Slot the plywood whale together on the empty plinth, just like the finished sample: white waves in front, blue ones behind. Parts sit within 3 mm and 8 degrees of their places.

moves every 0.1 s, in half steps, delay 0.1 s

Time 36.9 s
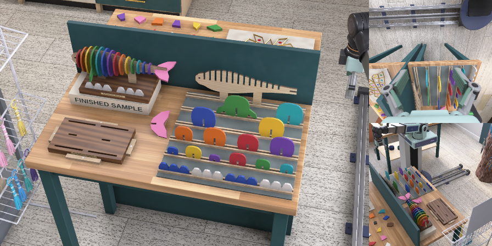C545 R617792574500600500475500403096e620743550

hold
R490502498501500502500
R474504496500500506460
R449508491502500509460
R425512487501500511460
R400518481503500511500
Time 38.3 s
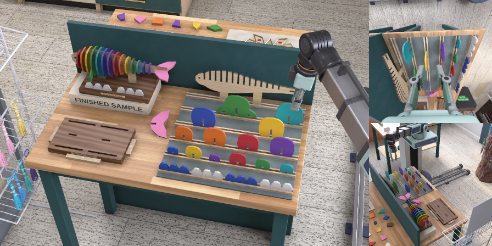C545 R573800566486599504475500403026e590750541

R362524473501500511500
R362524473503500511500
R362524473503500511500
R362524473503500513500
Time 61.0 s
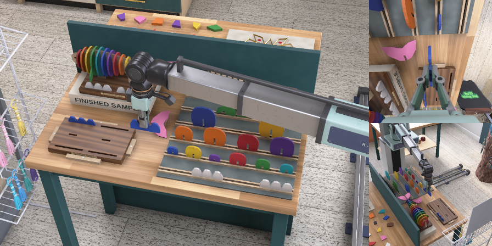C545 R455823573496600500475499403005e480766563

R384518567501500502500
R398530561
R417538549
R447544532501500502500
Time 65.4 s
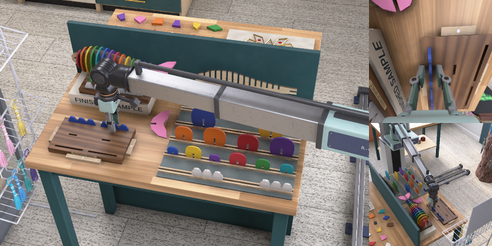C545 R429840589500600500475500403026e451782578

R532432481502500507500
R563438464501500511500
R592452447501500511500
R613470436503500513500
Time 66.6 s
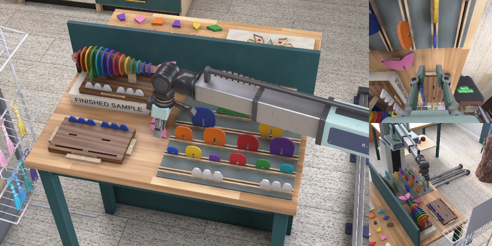C545 R472824564484599505475500403026e504769551

R623488430503500511500
R623488430503500511500
R621492432503500511500
R606506438503500511500
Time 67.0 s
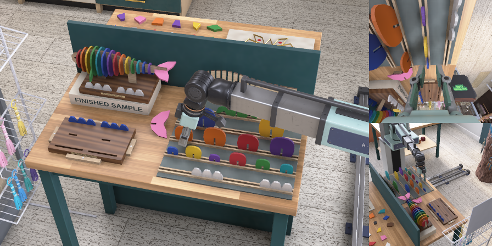C545 R492822552477597506475500403026e528768539

R588520448501500511500
R556532465
R532536481
R512530493500500502500
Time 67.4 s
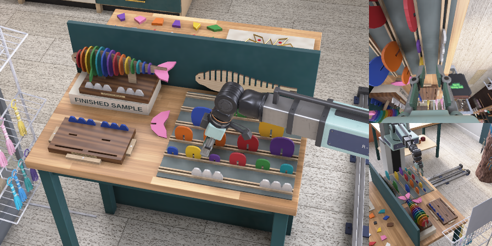C545 R508824543471595507475500403026e547770529

R502520499
hold
hold
hold
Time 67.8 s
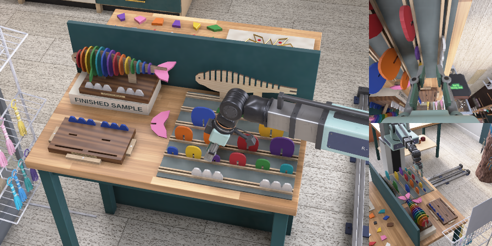C545 R509828542470595507475499403026e549774528

hold
R497506487
R493512471
R490520456
R490526452
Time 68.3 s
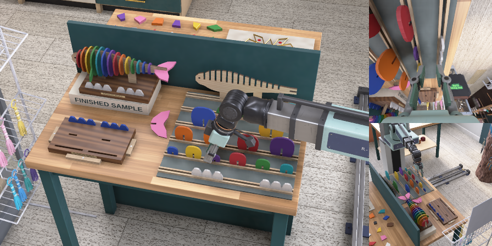C545 R509829541470595507475499403026e549774527

R491536463
R493546478
R498546491
R500538498
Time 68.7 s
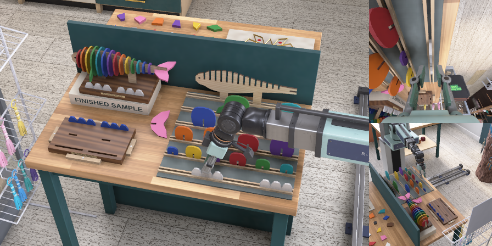C545 R507835534470595507475500403026e548779521

R500522498
hold
hold
R500500500500500498474
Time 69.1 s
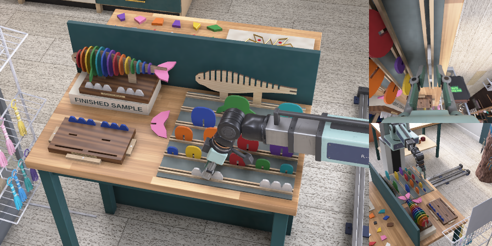C545 R507840534470595507475499403026e548783521

hold
hold
hold
hold
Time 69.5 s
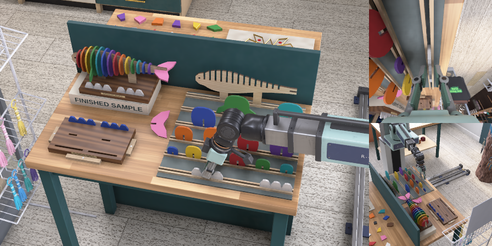C545 R507840534471595507475500403008e547783521

hold
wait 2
R500484500
R494468500
R473452508500500502500
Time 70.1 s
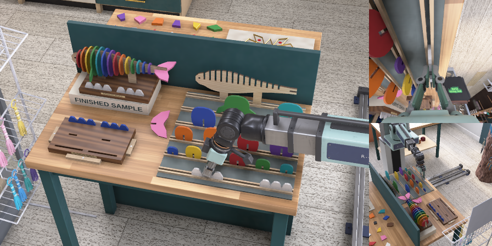C545 R507839534471595507475500403005e547782521

R444450517
R411458527501500502500
R384472533
R371484537
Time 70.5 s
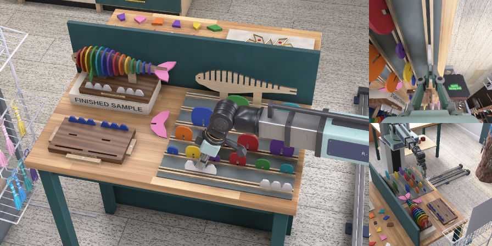C545 R500832536470595507475500403005e541776523

R366490538
R366494540500500502500
R366494538
R365494538501500502500
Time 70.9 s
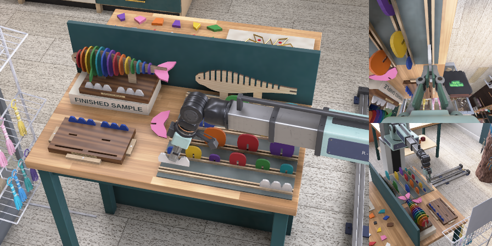C545 R482829541470595508475500403005e520774529

R366494538501500502500
R366494540
R366494540
R366494540501500502500
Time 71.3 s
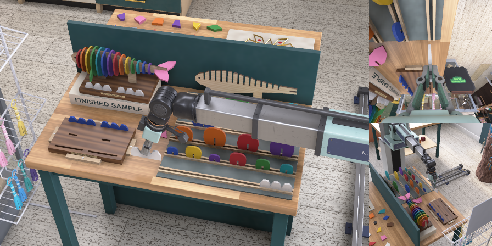C545 R457828548469595508475500403005e498774536

R365492538
R366492538501500504500
R366492538
R366494538
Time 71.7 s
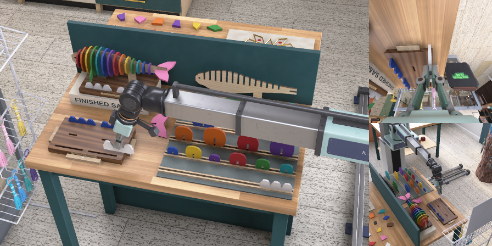C545 R435827555468594509475500403005e476773542

R365494538
R365496538
R368500539501500502500
R384512534
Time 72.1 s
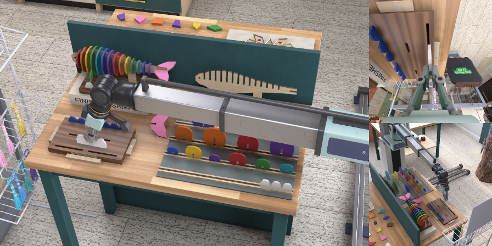C545 R412826561467594508475500403005e455772549

R404524527
R436534517
R465536510500500502500
R487530503
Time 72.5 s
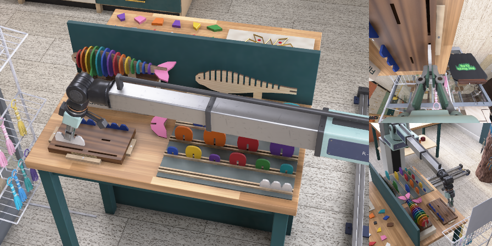C545 R395829567466594509475500403005e438775554

R498520501
hold
hold
hold
